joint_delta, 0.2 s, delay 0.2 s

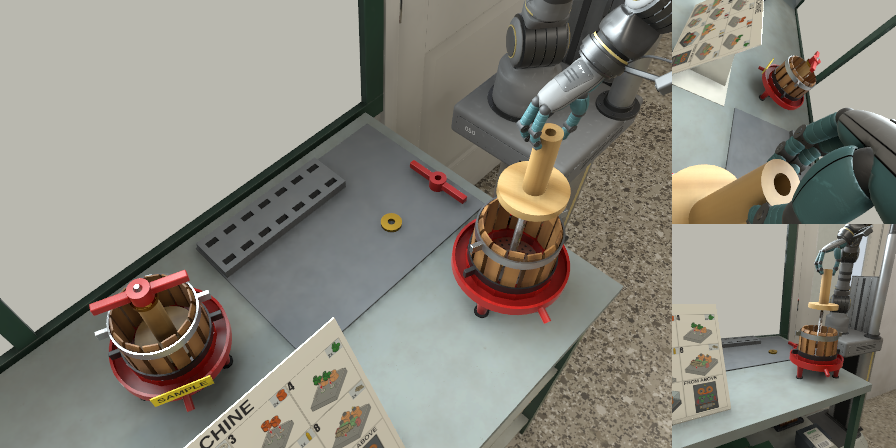R joints -50 7 -3 76 144 -89 -104, 403 232 390, 0 0 -100, 87 -50 0, 28, tips 13 18 104, 20 58 106, 5 59 105. Torso joints 576. Base. Camera 1014 494 1024, -37 -46 -80, -73 69 -6

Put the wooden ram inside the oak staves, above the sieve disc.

R500480502565493545534485t503524493i499487497m499490497 B500500500
